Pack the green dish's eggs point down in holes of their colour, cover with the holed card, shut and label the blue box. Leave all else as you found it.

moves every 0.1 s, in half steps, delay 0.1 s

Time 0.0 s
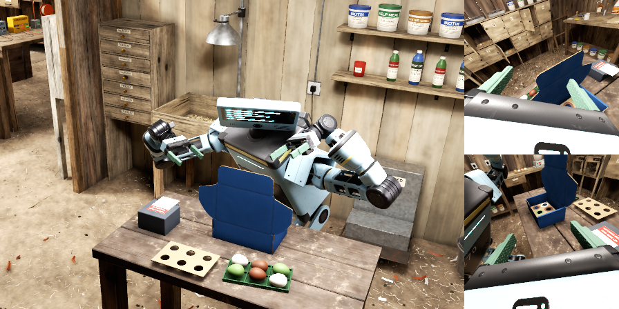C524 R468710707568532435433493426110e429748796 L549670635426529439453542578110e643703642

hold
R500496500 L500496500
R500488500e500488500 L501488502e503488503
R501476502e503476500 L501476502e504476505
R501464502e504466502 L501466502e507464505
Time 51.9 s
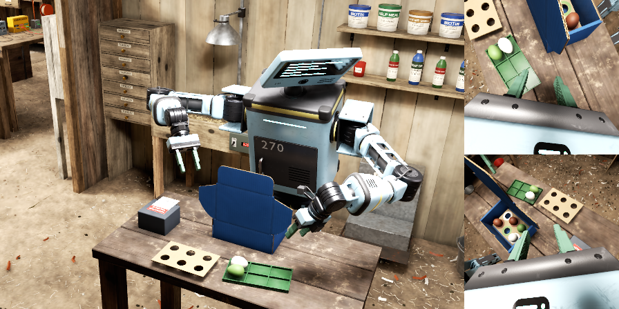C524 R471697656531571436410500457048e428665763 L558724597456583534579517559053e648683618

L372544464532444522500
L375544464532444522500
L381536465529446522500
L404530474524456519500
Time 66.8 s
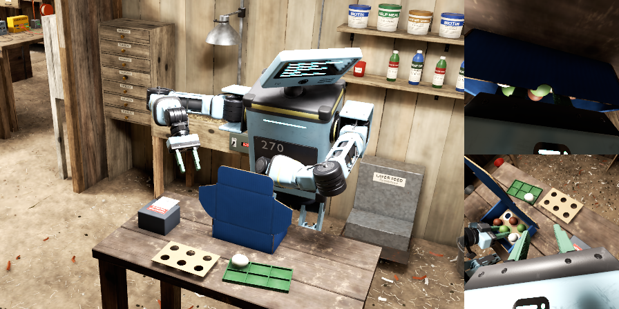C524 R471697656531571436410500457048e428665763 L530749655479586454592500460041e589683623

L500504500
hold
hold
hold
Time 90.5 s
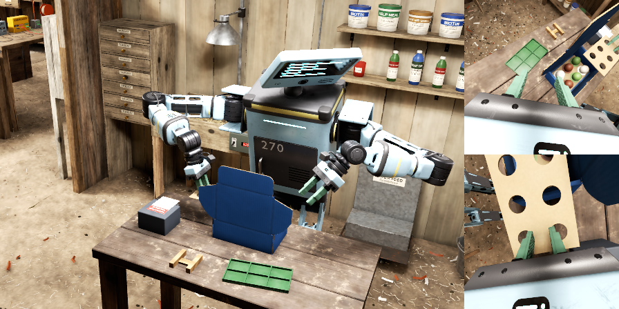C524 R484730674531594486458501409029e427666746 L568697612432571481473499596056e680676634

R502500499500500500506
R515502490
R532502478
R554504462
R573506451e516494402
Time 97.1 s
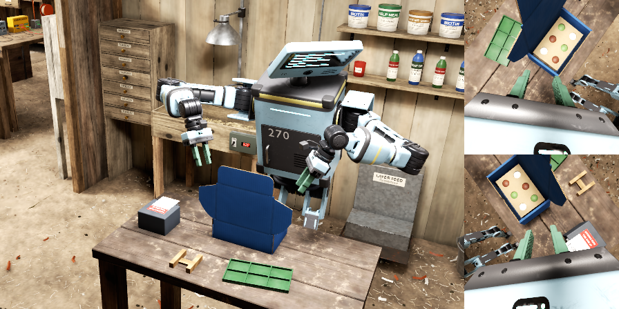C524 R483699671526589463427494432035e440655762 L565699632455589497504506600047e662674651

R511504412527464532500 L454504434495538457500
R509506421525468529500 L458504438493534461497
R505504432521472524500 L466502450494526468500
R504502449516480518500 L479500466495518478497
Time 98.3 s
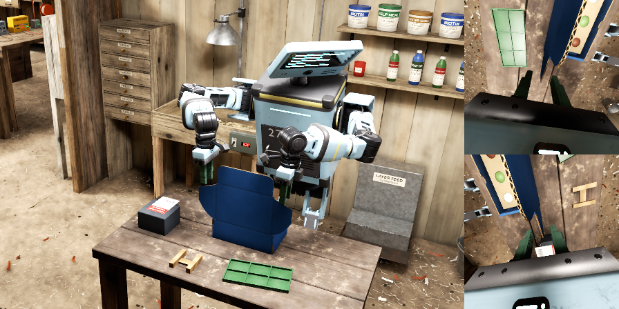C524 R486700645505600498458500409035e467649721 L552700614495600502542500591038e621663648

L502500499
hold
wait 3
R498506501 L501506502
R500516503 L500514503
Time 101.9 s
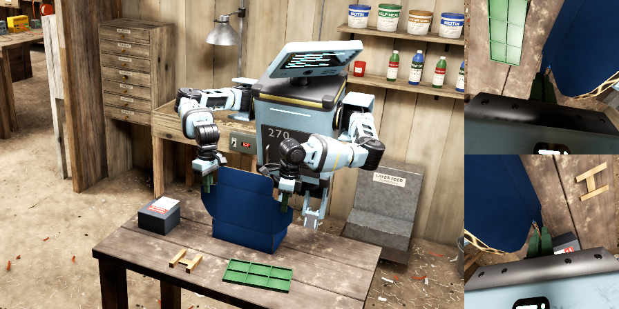C524 R488712648504600497435500424003e463654723 L553711618495600501516500599003e626670647

R518500511500562500500 L497500521500436500500
R519500510500562500500 L494500521500436500500
R521500509500564500500 L493500519500436500500
R521500506500562500500 L490500519498438501500
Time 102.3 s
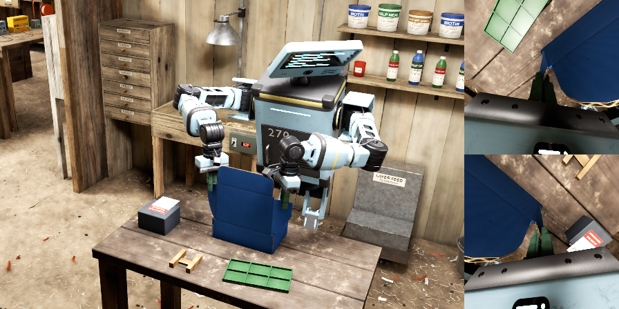C524 R491712650502600494408500461003e462650725 L553711622495600498469500595003e628670647

R522500505497562500500 L490500519497438503500
R524502506496564501500e507480499 L488502520495440504500
R526504509488562502500 L491504523491442508500e510500499
R527508514480556504500 L493508529485446513500
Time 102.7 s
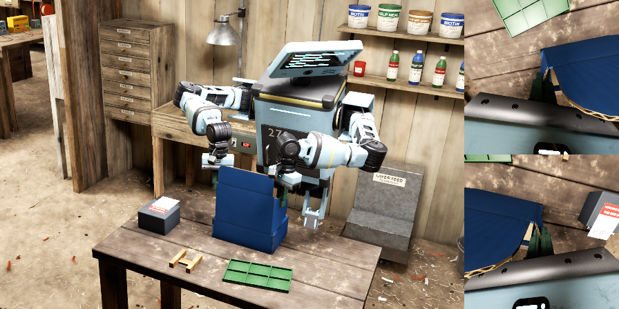C524 R495712652499600492400499506003e463647725 L551712626495600494430501572003e627671647

R527514519471548506500 L497514534474452519500
R525522526462540508500 L501522536467460523500
R524530532454528513500 L507530539458472528500
R521536534449518517500 L512538539451482529500
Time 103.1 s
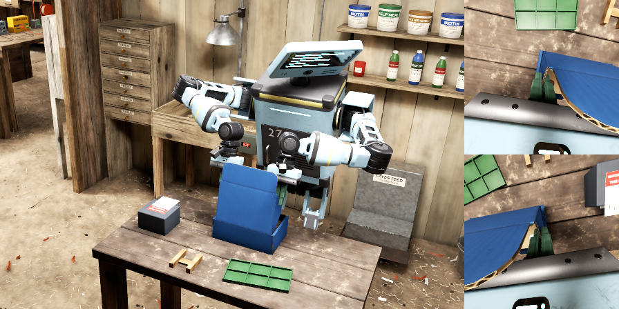C524 R501715655487595473409500542003e462642728 L550714633488596473409500542003e634673647

R519542534449510517500e505502493 L514542535452492527500
R515542530452504517500 L512542529456498522500
R512536524460502515500 L508536522463498518500
R509528516471500512500 L506526516472498513532
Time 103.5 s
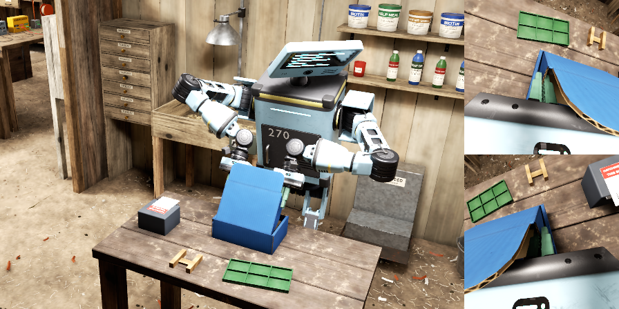C524 R505723662472575441412505548003e462643728 L553722640473575440407495536003e641682648

R505516509482500507500 L504514507482500507500
L501506504
L501502502500500500500
hold
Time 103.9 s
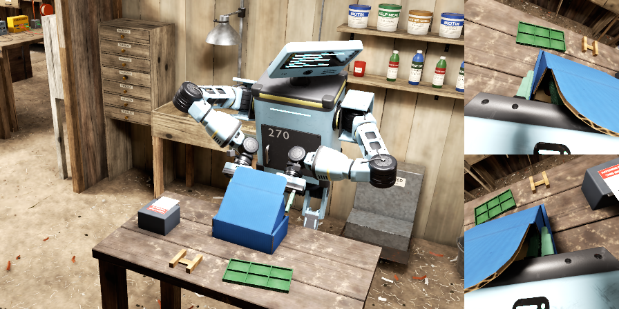C524 R506727664467564431412506548003e464649724 L554726642468564430407494536035e641687649

hold
L504492507502508506500
L509484516507518515500
L516474528516530525500
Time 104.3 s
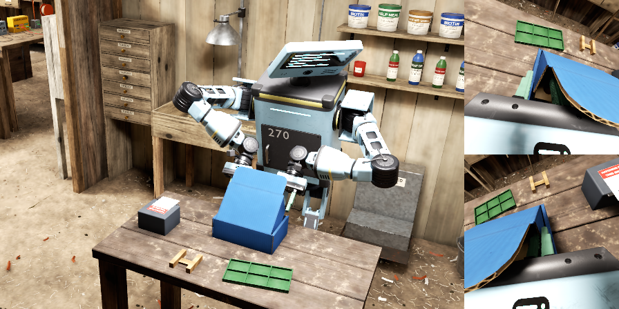C524 R506727664467564431412506548003e464649724 L554725644464564432409490540035e643687649

L521468534527536532500e621474525
L526472525541528533500e624466534
L526478512556518531500
L524484503560510525500
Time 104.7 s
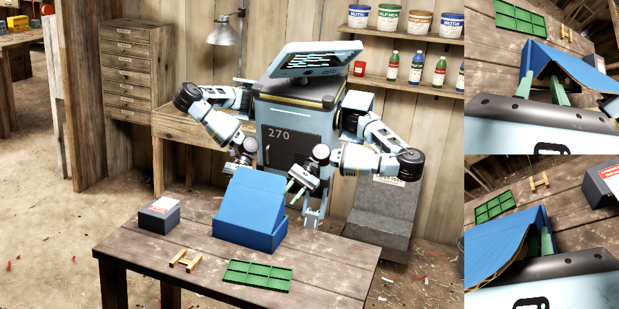C524 R506727664467564431412506548003e463649724 L559719649437566458424460551035e666682654

L524486498561506522500
L523488496558504522500
L520486496554504520500
L517484496552504518500e527510522
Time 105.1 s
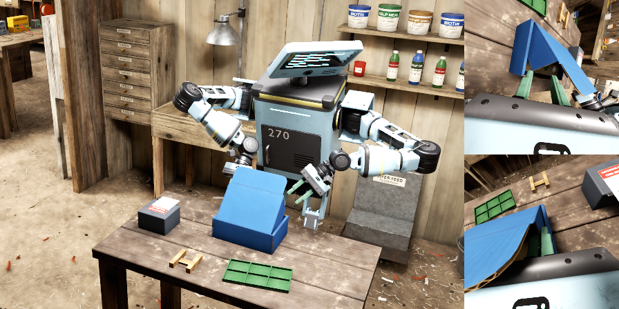C524 R506727664467564431412506548003e464649724 L564717649425565490435430530035e681677662

L511478501558502522500e518538521
L506472510566500525500e511548519
L497466521573498527500
L488456526574498529500
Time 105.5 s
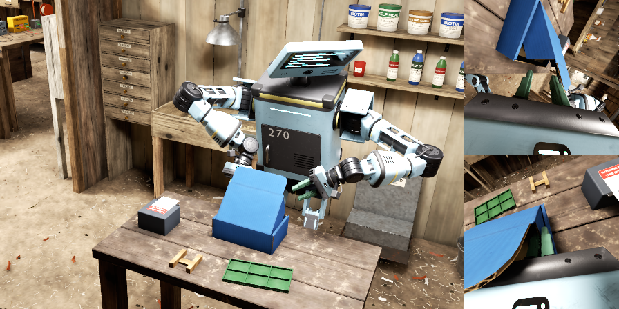C524 R506727664467564431412506548003e464649724 L567711650415550517449414495035e686683666

L482454526573496527500
L481454524570496527500
L486462520558496522500
L490472513541496515500
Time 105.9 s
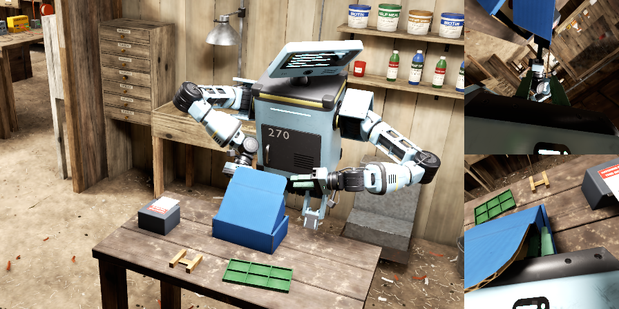C524 R506727664467564431412506548003e464649724 L563702655407518533466420450035e685690668

L495484507523498509500
hold
hold
hold
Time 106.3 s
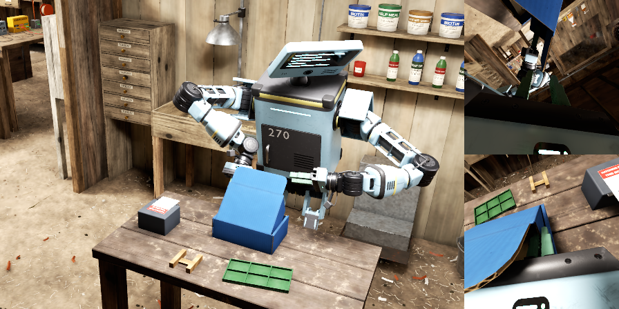C524 R506727664467564431412506548003e464649724 L562699656406509534471427438035e685693669

L491500502500502500500
L481500506
L465500511502502499500
L453502516
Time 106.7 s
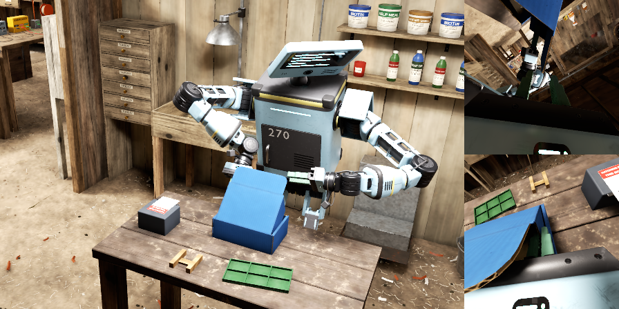C524 R506727664467564431412506548003e464649724 L560699657406508534471427438035e683694668

L443504520
L443506520
L456504516
L475502511500500500475
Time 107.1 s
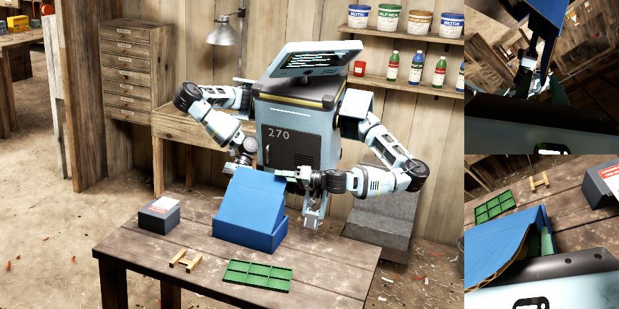C524 R506727664467564431412506548003e464649724 L548700661407509535470427438035e674697663

L488502505
hold
hold
L500500500
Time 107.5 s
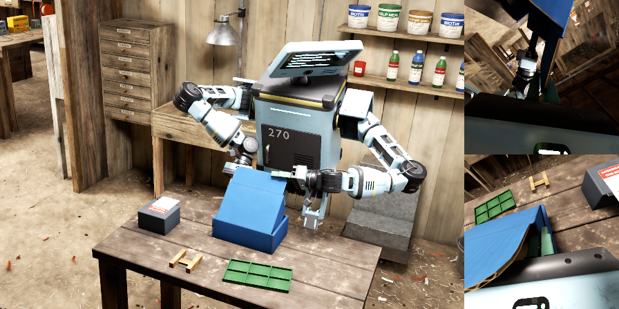C524 R506727664467564431412506548003e464649724 L546700662407509535470427438010e672697662

hold
hold
R502500499499500498490 L500500500500500500491
L498500501
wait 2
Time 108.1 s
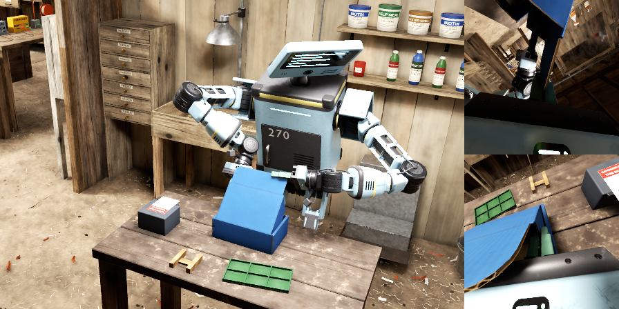C524 R506727664467564431413506548002e464649724 L546700662407508535471427438003e672697662

R500500500500498500533
hold
hold
hold
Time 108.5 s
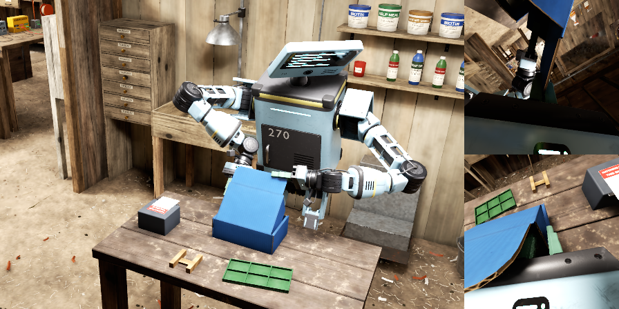C524 R506727664467564431412506547029e463649724 L546700662407508535471427438003e672697662

hold
hold
R502496506496496495500
R507486515494486487500e472492532
R505476530493472477500e443486572
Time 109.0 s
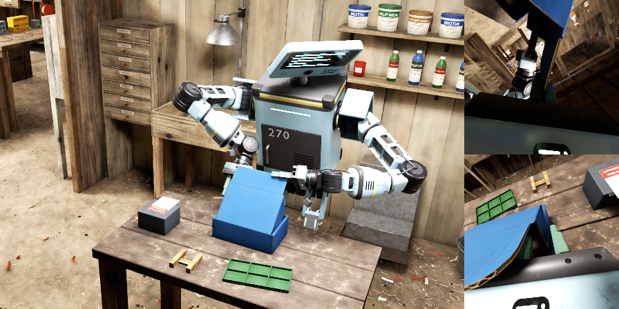C524 R506726665469564430412508546035e463649725 L546700662407508535471427438003e672697662

R499468545494458465500e409490627
R486470551500456463540e405500657
R469484547510464468540e427510652
R460494539518470472540e453504632
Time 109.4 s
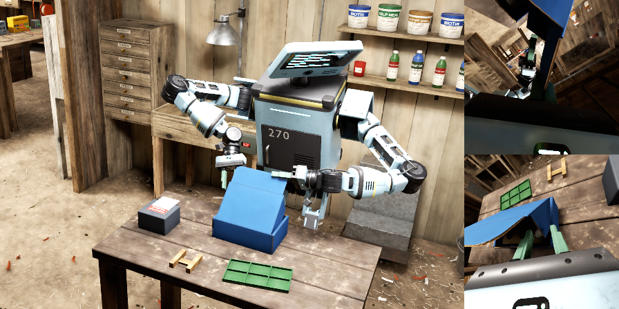C524 R506721673502565424407529522041e447648748 L546700662407508535471427438003e672698662

R457496536519472473540e481478601
R467492526515478477533e498460562
R478494511507486484500e505466525
R484494503504490489500e503482510
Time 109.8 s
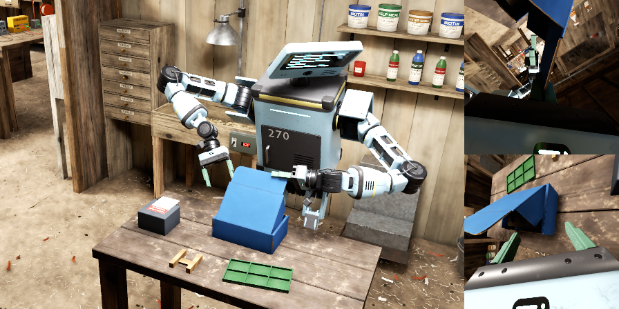C524 R498720681529570435411545509098e441645770 L546700662407508535471427438003e672698662

R486500502505492490500e498500510
R484498503505492490500e493510514
R484496503505492490500e493514514
R487496500503492492500e491522518
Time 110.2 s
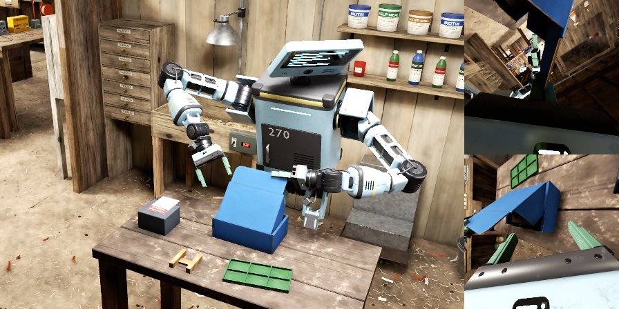C524 R494719682539569440415552504102e441643774 L546700662407508535471427438003e672697662

R487494500502490490500e488540523
R492492488497490487500e486556517
R503480448483494480500
R516476410474496475500 L500504500497502500500
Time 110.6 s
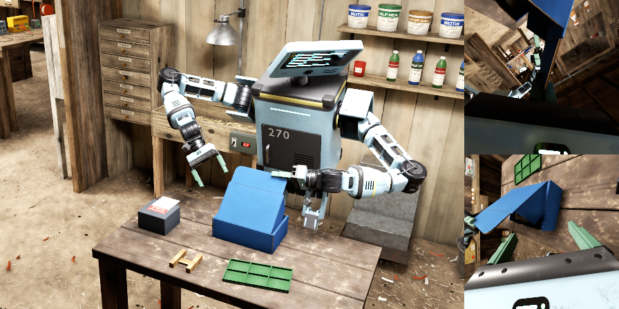C524 R492717681548566443419558499102e438651778 L545700662407508535471427438003e672697662

R526472389471496478500 L501506502488502505500
R538486384477494483500 L504514507475502511500
R553508392495490494500 L505524512459500519500
R566530405511488507500 L506530513445500525500
